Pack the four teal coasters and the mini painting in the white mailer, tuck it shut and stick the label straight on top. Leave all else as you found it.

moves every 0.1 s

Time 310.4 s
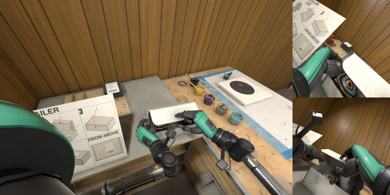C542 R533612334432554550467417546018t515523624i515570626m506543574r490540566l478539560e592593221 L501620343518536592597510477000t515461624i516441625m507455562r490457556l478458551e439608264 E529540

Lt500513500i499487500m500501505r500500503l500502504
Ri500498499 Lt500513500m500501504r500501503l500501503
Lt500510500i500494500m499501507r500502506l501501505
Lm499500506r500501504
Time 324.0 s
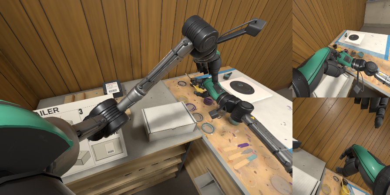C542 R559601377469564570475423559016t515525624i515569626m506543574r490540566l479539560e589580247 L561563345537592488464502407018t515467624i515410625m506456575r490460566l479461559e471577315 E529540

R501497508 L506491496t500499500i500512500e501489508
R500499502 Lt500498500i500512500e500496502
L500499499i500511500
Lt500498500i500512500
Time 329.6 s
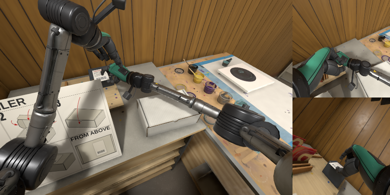C545 R450598375431564535444423529016t515524624i515569626m506543574r490540566l479539560e562575301 L476559350537592514532501405000t515463625i516443626m506457574r490460566l478460559e433580274 E488540

hold
hold
hold
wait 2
R499507502499501499500
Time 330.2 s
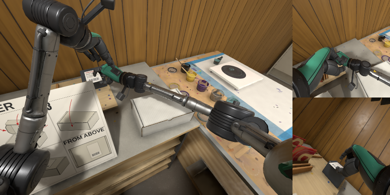C545 R446598374430564533443423528016t515524624i515569626m506543574r490540566l479539560e560575303 L472559350537592515535501406000t515463625i516443626m506457574r490460566l478460559e431580272 E487540

R497515504499502497500
R496519507498502496500
R494518509498502496500
R493516512498502496500
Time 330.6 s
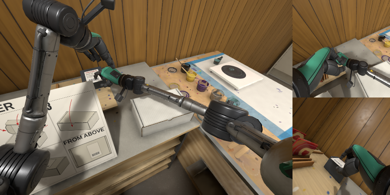C545 R445605376434568533440426531016t515524624i515569626m506543574r490540566l479539560e555574303 L472559350537592515535501406000t515463625i516443626m506457574r490460566l478460559e431580272 E487540

R491514514
R487509515
R484506513
R484502510
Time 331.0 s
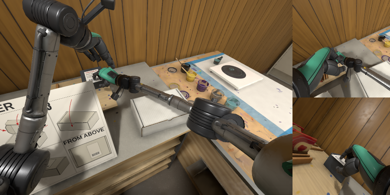C545 R440610382436569533439428532016t515524624i515569626m506543574r490540566l479539560e543572303 L472559349537592515535501406000t515463625i516443626m506457574r490460566l478460559e431580272 E487540

R487501507
R493500504
R498499501
hold
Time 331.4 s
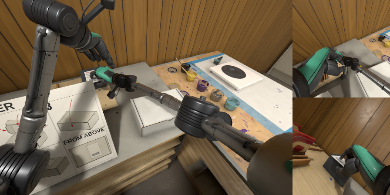C545 R436610384436569533439428532016t515524624i515569626m506543574r490540566l479539560e536570303 L472559350537592515535501406000t515463625i516443626m506457574r490460566l478460559e432580272 E487540

Rt500503500i500496500
Rt500505500i500493500
Rt500505500
Rt500505500i500493500
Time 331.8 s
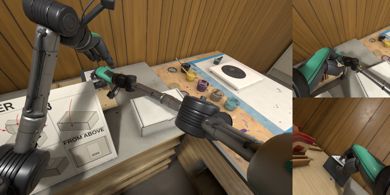C545 R436610384436569533439428532009t515529624i516563626m506543574r490540566l479539560e536570303 L472559350537592515535501406000t515463625i516443626m506457574r490460566l478460559e431580272 E487540

Rt500504500i501493500
R500500500t500504500i500498499
Rt500504500
Rt500505500
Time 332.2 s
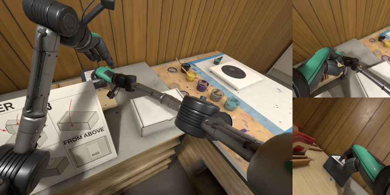C545 R436610384436569533439428532003t515534624i515561626m506544575r490540566l479539560e536570303 L472559350537592515535501406000t515463625i516443626m506457574r490460566l478460559e431580272 E487540

Rt500505500
Rt500505500
Rt500505498i501493498m500500499
Rt501511496i502486496m500500497r500500497l500500497
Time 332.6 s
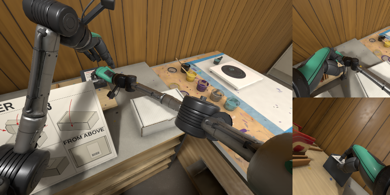C545 R436610384436569533439428532000t515538625i515562626m506544574r490540566l479539560e536570303 L472559350537592515535501406000t515463625i516443626m506457574r490460566l478460559e431580272 E487540

Rt501514494i503481493
Rt501509497i503485495m500500497r500500497
Rt500506498m500500497r500500497l501500498
Ri503485494m500500497l501501498
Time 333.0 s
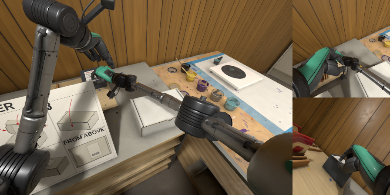C545 R436609384436569533439427532000t516543622i516560625m506544570r490540562l479540556e536570303 L472559350537592515535501406000t515463625i516443626m506457574r490460566l478460559e431580272 E487540

Rt500507498i502484494m500500497r500500497l500501498
R500501499t500508497i502483493m500500497r500500497l500500498
R500495500t501508497m500500497l500500498
R499486501m500500497r500501498l500501498
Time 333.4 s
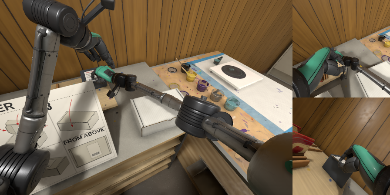C545 R436609384436569533439428532000t515543622i516558624m507544567r490540559l479540553e537570303 L472559350537592515535501406000t515463625i516443626m506457574r490460566l478460559e431580272 E487540

R499477501m500500497l500501498
R500471500t501509496i502487495r500501498
R500469500501500501500t500507497i501493498m500501498r500501499l500501499
R500469500501500502500t501508497
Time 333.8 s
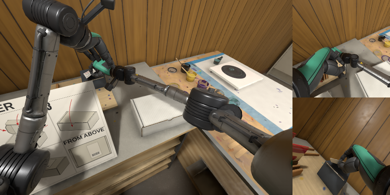C545 R436598385436569534439427532000t516542622i517553623m507544564r490541557l478541551e542566307 L472559350537592515535501406000t515463625i516443626m506457574r490460566l478460559e431580272 E487540

R500470500502500504500r499501499
R502471500503500506500i501493497r499501499
R509479494503500505500
R520486488502501503500
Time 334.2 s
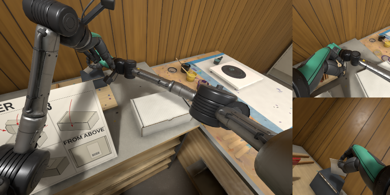C545 R437587384432563536444423530000t515542622i517553623m507545563r490542556l478542551e548565308 L472559350537592515535501406000t515463625i516443626m506457574r490460566l478460559e432580272 E487540

R533491481t502510497i502492497r500501500
R542493477500501501500t502511496i502490496
R547494475
R548495475499501500500
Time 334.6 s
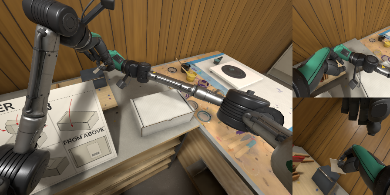C545 R453583376431562538446421530000t516543623i517553624m507545563r490543556l478542551e569567305 L472559350537592515535501406000t515463625i516443626m506457574r490460566l478460559e431580272 E487540

R549497475
R549497476
R550498476500500500500
R550498476500501500500
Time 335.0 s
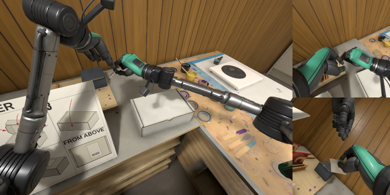C545 R474582366432562539446422531000t516543623i517553624m507545563r490543556l478542551e591566297 L472559350537592515535501406000t515463625i516443626m506457574r490460566l478460559e431580272 E487540

R550500475501501500500
R549501475
R548503476502500501500
R547504477502501503500
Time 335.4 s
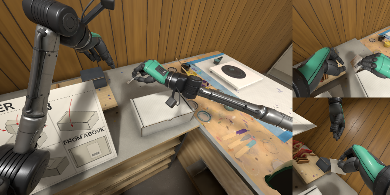C545 R494582355432561541447421531000t516543623i517553624m507545563r490543556l478542551e608567281 L472559350537592515535501406000t515463625i516443626m506457574r490460566l478460559e431580272 E487540

R544507478503501504500
R541508480504501504500
R542509480505501505500t503511496
R545509478505501507500
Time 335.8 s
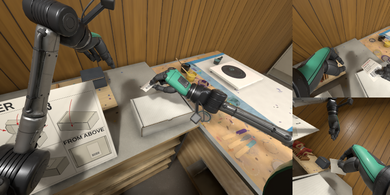C545 R512584346430555545452416527000t516543623i517553624m507545563r490543556l478542551e615571260 L472559350537592515535501406000t515463625i516443626m506457574r490460566l478460559e431580272 E487540

R545508478504502507500
R540504480502502506500
R531504485500502504500
R519509492
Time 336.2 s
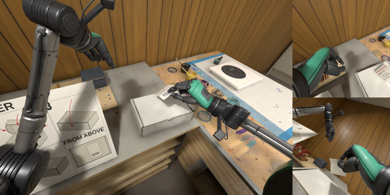C545 R528586338427548549460412526000t516543623i517553624m507545563r490543556l478542551e617572241 L472559350537592515535501406000t515463625i516443626m506457574r490460566l478460559e431580272 E487540

R509512497
R504508500500500501500
hold
hold
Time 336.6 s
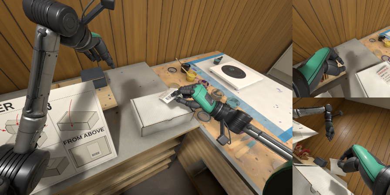C545 R530589337426547549461412526000t516543623i517553624m507545563r490543556l478542551e617573239 L472559349537592515535501406000t515463625i516443626m506457574r490460566l478460559e431580272 E487540

hold
R500504504497503504500 L511505502e495497501
R500508509494505508500 L523512504500500501500e490493502
R501512511492506511500 L535520506e490490505
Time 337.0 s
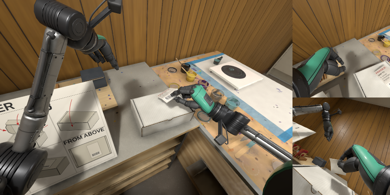C545 R530590339426545550467411531000t516543623i517553624m507545563r490543556l478542551e615577238 L477562350536592515535501406000t515463625i516443626m506457574r490460566l478460559e430579272 E487540

R502515509492507511500 L542524507500501501500e493487508
R501517505492506510500 L547528508500501501500e497485510
R501517502494505508500 L548530508500501501500e507487511
R502518499496504506500t504511495 L548532507e519496508
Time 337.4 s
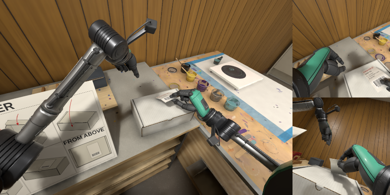C545 R530597341424539551483411542000t516543623i517553624m507545563r490543556l478542551e608584235 L495573354534593514534502406000t515463625i516443626m506457574r490460566l478460559e429573276 E487540

R502518497497503504500 L547534506500501500500
R502516495 L545536506
R502513495 L542539505e524503502
R501508496 L536539502500500499500e514494505
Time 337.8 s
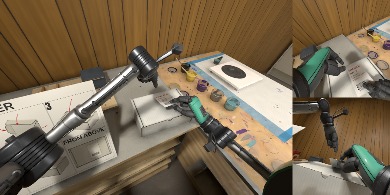C545 R531603339424538552487412545000t517543622i517553624m507545563r490543556l478542551e605587232 L513588356534593513533502406000t515463625i516443626m506457574r490460566l478460559e440574278 E487540

L528537501499499499500e507488508
L518531500e502489506
L509525500500499499500e499494504
L503514500500499499500e498497501
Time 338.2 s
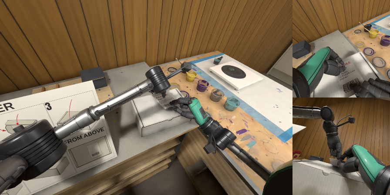C545 R531604339424538552487412545000t517543622i517553624m507545563r490543556l478542551e605587232 L522602357534593513534501406000t515463625i516443626m506457574r490460566l478460559e442570280 E487540

hold
hold
L500500499
hold
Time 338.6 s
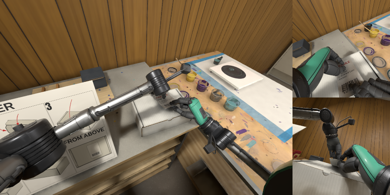C545 R531604339424538552487412545000t517543622i517553624m507545563r490543556l478542551e605587232 L522603357535593513535500406000t515463625i516443626m506457574r490460566l478460559e441570280 E487540

hold
hold
L500499499
hold
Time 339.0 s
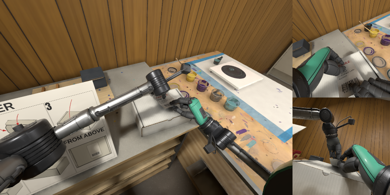C545 R531604339424538552487412545000t517543622i517553624m507545563r490543556l478542551e605587232 L522603357535593513535500406000t515463625i516443626m506457574r490460566l478460559e441570280 E487540

hold
hold
R499500498500501500500 L500503500
R498500496500502500500 L500507501
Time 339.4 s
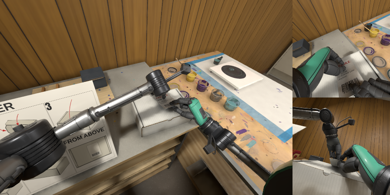C545 R531604338424538553487412545000t517543622i517553624m507545563r490543556l478542551e604587232 L522604357535593513535500406000t515463625i516443626m506457574r490460566l478460559e441570280 E487540

R498500497500502500500 L500509500
R499499499 L500507500
L500507500
L500507500499500500500
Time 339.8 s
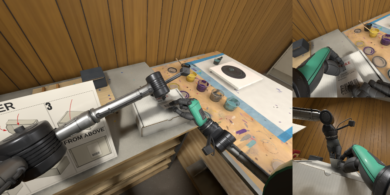C545 R530604338425538554488412545000t516543622i517553624m507545563r490543556l478542551e604588231 L522605357535593514534501406000t515463625i516443626m506457574r490460566l478460559e442571280 E487540

hold
hold
Rt502506498i500495498
R500499500t500499500i500499500
R500498501i500501500
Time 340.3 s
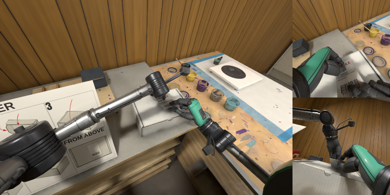C545 R530604338425538554488412545000t516542623i517554624m507545563r490543556l478542551e604588230 L522605357536592514534501406000t515463625i516443626m506457574r490460566l478460559e442571280 E487540

R500498501t500499500i500502500
R500497501t501498500i500503500 L500507500i500499499
R500497501t501497500i500503500
R500497502t501488501i499510501m500498503r500498503l501498502
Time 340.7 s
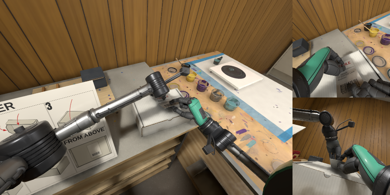C545 R530603339425538554488412545000t515538623i517557624m507545563r490543556l478542551e604587231 L522605357536592513534500406000t515463624i516443625m506456574r490460566l478460559e442571280 E487540

R500497502t501480501i499515502m500499504r500497504l500499503 Lt500501500
R500497502t501479500i499512501m500499507r500498506l501498505 Li500500501
Rt500484499m500500506r500500504l500499504 Lt500499499i500499500
R500498502t500490500i499502500m500500506r500500502 Lt501492497i501505498m500500498r500500499l501500499
